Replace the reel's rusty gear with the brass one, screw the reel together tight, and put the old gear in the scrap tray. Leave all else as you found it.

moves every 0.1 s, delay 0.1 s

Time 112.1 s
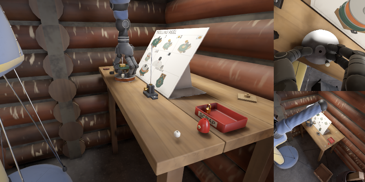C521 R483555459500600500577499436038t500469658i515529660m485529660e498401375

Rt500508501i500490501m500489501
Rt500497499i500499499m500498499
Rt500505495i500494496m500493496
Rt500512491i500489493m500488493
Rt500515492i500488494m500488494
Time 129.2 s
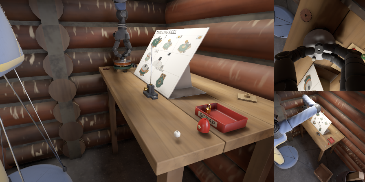C521 R475538514497600500567502574021t500475659i515519661m485519661e495434410

Rt500491501i500512500m500512500
Rt500494500
hold
Ri500502499
Rm500501499e500498500
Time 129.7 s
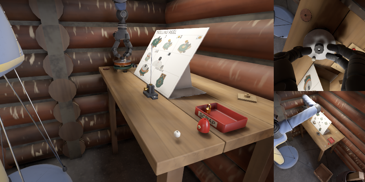C521 R475538514497600500567502574042t500467659i515531661m485531661e495434410

R498493500e498491501
R497488499500500499500e496482502
R497485499500500498500e495479502
R497487499500500498500e496483501
R498492499e498491500
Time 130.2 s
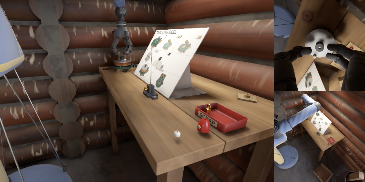C521 R474533514499600500567500574042t500467659i515531660m485531660e494427410

hold
hold
hold
Ri500501501m500501501
Rt500493508i500509508m500508508
Rt500475517i500528517m500527517
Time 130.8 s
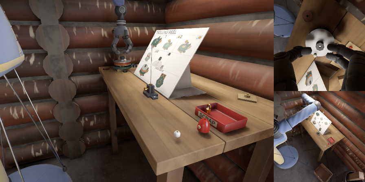C521 R474532514500600500567500574043t500467659i515531660m485532660e493424410

Rt500454518i500541518m500540518
Rt500453509i500543510m500543510
hold
Rt500485497i500515498m500515498
Ri500508498m500508498
